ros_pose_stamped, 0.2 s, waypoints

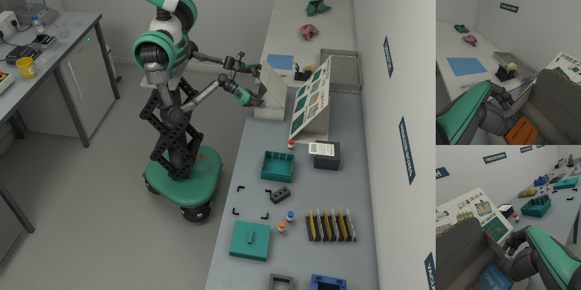R 492 -57 120, 77 36 -53, 42 -91 0, 18, tips 16 29 124, 25 64 125, 6 60 123, -10 42 58, -22 41 52. L 495 152 115, 76 -38 -53, -44 -90 1, 18, tips 16 -30 124, 25 -65 126, 6 -62 123, -10 -43 58, -22 -41 52. Base. Camera 637 -1603 1329, -17 69 -70, 98 20 -4
right_pose: {position: {x: 0.4917, y: -0.0566, z: 0.1205}, orientation: {x: -0.852, y: -0.190, z: -0.475, w: 0.106}}
right_gripper: {position: 0.0180}
right_thumb: {thumb_x: 0.0155, thumb_y: 0.0294, thumb_z: 0.1238}
right_index: {index_x: 0.0245, index_y: 0.0642, index_z: 0.1252}
right_middle: {middle_x: 0.0060, middle_y: 0.0605, middle_z: 0.1229}
right_ring: {ring_x: -0.0100, ring_y: 0.0420, ring_z: 0.0577}
right_little: {little_x: -0.0219, little_y: 0.0408, little_z: 0.0523}
left_pose: {position: {x: 0.4947, y: 0.1519, z: 0.1154}, orientation: {x: 0.851, y: -0.195, z: 0.474, w: 0.113}}
left_gripper: {position: 0.0183}
left_thumb: {thumb_x: 0.0162, thumb_y: -0.0302, thumb_z: 0.1240}
left_index: {index_x: 0.0246, index_y: -0.0651, index_z: 0.1255}
left_middle: {middle_x: 0.0056, middle_y: -0.0618, middle_z: 0.1232}
left_ring: {ring_x: -0.0098, ring_y: -0.0425, ring_z: 0.0575}
left_little: {little_x: -0.0217, little_y: -0.0410, little_z: 0.0519}
base: {forward: 0.0000, left: 0.0000, turn_left: 0.000}

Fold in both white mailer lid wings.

right_pose: {position: {x: 0.4776, y: -0.0674, z: 0.1308}, orientation: {x: -0.852, y: -0.190, z: -0.475, w: 0.105}}
right_gripper: {position: 0.0359}
right_thumb: {thumb_x: 0.0154, thumb_y: 0.0219, thumb_z: 0.1243}
right_index: {index_x: 0.0241, index_y: 0.0756, index_z: 0.1242}
right_middle: {middle_x: 0.0060, middle_y: 0.0703, middle_z: 0.1250}
right_ring: {ring_x: -0.0100, ring_y: 0.0413, ring_z: 0.0630}
right_little: {little_x: -0.0213, little_y: 0.0399, little_z: 0.0559}
left_pose: {position: {x: 0.4802, y: 0.1625, z: 0.1259}, orientation: {x: 0.851, y: -0.195, z: 0.474, w: 0.112}}
left_gripper: {position: 0.0364}
left_thumb: {thumb_x: 0.0151, thumb_y: -0.0221, thumb_z: 0.1240}
left_index: {index_x: 0.0239, index_y: -0.0759, index_z: 0.1239}
left_middle: {middle_x: 0.0056, middle_y: -0.0707, middle_z: 0.1246}
left_ring: {ring_x: -0.0099, ring_y: -0.0406, ring_z: 0.0636}
left_little: {little_x: -0.0216, little_y: -0.0400, little_z: 0.0559}
base: {forward: 0.0001, left: -0.0001, turn_left: 0.000}
